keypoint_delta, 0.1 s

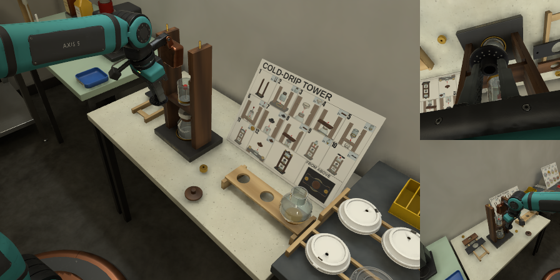R -150 571 839, 19 97 17, -66 0 75, 22. Base. Camera 804, 0 67 75, 100 0 0

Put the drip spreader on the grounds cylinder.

R535467530485499516514499483 B500500500
